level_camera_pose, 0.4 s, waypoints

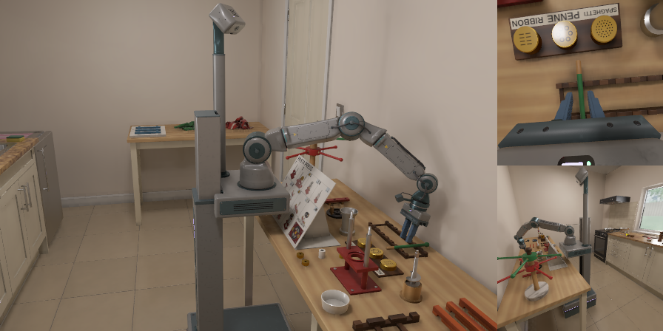R 611 699 1400, -25 97 -5, -19 0 98, 28. Base. Camera 760, 0 29 96, 100 -1 0
R653675600475597495481500598028 B500500500

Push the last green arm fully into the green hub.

R653685600
